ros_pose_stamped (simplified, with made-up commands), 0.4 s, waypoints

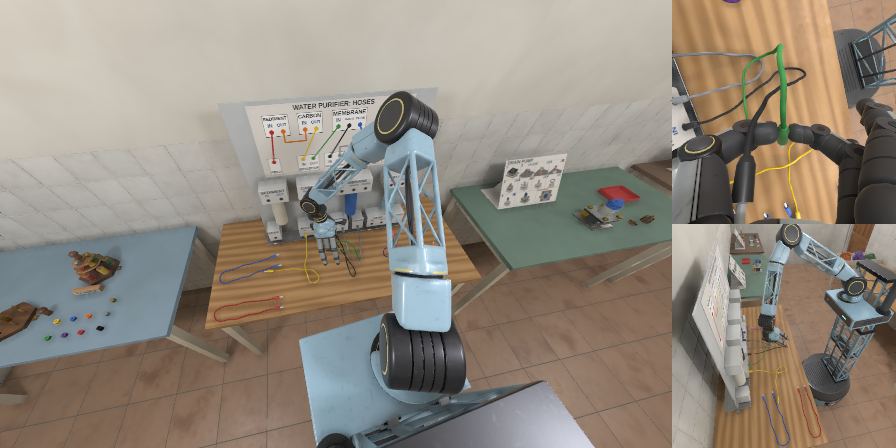R 606 22 1004, -20 -26 -95, -91 40 8, 8, tips 0 -18 157, 30 96 176, 0 13 159, -30 95 176. Base. Head -16 50. Camera 15 181 1892, 62 -18 -77, -28 -96 0
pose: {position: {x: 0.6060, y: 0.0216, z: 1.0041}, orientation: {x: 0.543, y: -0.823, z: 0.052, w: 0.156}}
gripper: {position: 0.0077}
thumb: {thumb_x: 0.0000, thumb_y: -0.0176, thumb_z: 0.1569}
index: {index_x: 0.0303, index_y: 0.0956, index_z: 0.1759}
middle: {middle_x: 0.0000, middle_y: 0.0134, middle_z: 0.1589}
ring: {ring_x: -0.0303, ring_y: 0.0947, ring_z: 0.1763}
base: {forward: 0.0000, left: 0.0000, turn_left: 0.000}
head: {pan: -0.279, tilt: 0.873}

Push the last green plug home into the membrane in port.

pose: {position: {x: 0.6248, y: -0.0021, z: 1.0423}, orientation: {x: 0.343, y: -0.934, z: -0.079, w: 0.063}}
gripper: {position: 0.0000}
thumb: {thumb_x: 0.0000, thumb_y: -0.0015, thumb_z: 0.1478}
middle: {middle_x: 0.0000, middle_y: -0.0119, middle_z: 0.1426}
ring: {ring_x: -0.0303, ring_y: 0.0949, ring_z: 0.1762}
base: {forward: 0.0002, left: 0.0000, turn_left: 0.000}
head: {pan: -0.278, tilt: 0.872}
